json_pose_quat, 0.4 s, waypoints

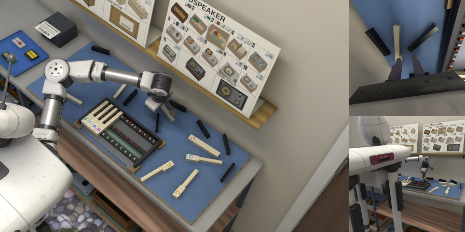R 755 -57 64, 21 21 -95, -98 -1 -22, 27. Base. Camera -78 -715 1480, 48 33 -81, 65 -76 7
{"arm": {"position": [0.755, -0.057, 0.064], "rotation": [0.151, -0.711, 0.687, -0.001], "gripper": 0.027}, "base": [0.000, 0.000, 0.000]}

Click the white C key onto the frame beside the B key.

{"arm": {"position": [0.784, -0.073, 0.064], "rotation": [0.191, -0.598, 0.778, -0.024]}}
